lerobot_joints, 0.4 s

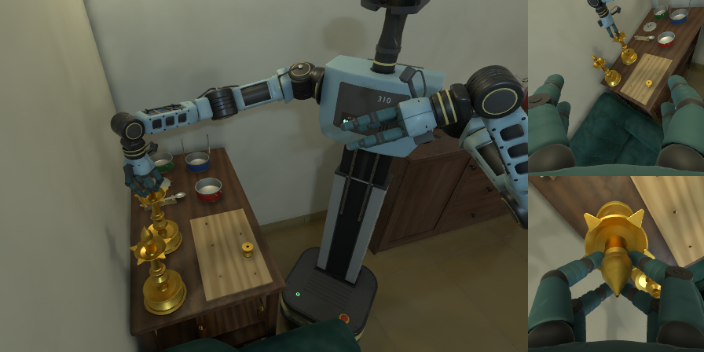R joints 64 51 -43 47 61 -97 -115, 544 -521 258, 0 1 -100, -23 97 1, 23, tips 18 -19 130, 19 20 131, -19 6 127, -19 -6 127. L joints 66 40 -26 117 -79 82 -125, 426 49 571, 19 -83 -53, -91 6 -42, 112, tips 19 66 131, 19 -66 131, -19 -66 131, -19 66 131. Torso joints 812. Base. Camera 980 154 867, -69 -40 -60, -52 86 2
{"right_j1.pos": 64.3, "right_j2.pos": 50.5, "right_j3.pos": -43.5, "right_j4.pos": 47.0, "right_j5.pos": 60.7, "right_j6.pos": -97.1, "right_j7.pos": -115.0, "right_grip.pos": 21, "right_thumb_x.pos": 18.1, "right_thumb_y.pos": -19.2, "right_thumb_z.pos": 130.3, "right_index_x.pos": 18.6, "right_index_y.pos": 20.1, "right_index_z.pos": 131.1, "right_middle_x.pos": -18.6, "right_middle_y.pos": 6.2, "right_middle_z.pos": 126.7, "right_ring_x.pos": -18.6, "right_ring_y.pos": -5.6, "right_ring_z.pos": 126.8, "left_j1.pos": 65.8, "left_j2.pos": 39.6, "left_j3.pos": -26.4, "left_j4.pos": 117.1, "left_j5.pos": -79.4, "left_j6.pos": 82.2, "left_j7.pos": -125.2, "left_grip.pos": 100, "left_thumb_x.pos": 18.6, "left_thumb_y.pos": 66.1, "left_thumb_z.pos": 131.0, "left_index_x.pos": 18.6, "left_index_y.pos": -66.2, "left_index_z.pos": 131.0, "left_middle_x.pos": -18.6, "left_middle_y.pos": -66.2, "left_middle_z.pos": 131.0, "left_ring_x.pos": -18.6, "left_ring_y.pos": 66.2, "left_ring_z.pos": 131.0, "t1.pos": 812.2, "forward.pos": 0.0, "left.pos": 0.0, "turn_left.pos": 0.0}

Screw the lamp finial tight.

{"right_j1.pos": 63.6, "right_j2.pos": 51.1, "right_j3.pos": -40.8, "right_j4.pos": 45.3, "right_j5.pos": 58.8, "right_j6.pos": -96.8, "right_j7.pos": -57.1, "right_grip.pos": 8, "right_thumb_x.pos": 18.3, "right_thumb_y.pos": -5.7, "right_thumb_z.pos": 125.5, "right_index_x.pos": 18.6, "right_index_y.pos": -2.9, "right_index_z.pos": 122.0, "right_middle_x.pos": -18.6, "right_middle_y.pos": -0.8, "right_middle_z.pos": 122.9, "right_ring_x.pos": -18.6, "right_ring_y.pos": 2.4, "right_ring_z.pos": 123.3, "left_j1.pos": 65.8, "left_j2.pos": 39.6, "left_j3.pos": -26.4, "left_j4.pos": 117.2, "left_j5.pos": -79.4, "left_j6.pos": 82.2, "left_j7.pos": -125.2, "left_grip.pos": 100, "left_thumb_x.pos": 18.6, "left_thumb_y.pos": 66.1, "left_thumb_z.pos": 131.0, "left_index_x.pos": 18.6, "left_index_y.pos": -66.2, "left_index_z.pos": 131.0, "left_middle_x.pos": -18.6, "left_middle_y.pos": -66.2, "left_middle_z.pos": 131.0, "left_ring_x.pos": -18.6, "left_ring_y.pos": 66.2, "left_ring_z.pos": 131.0, "t1.pos": 812.4, "forward.pos": -0.1, "left.pos": 0.2, "turn_left.pos": 0.0}
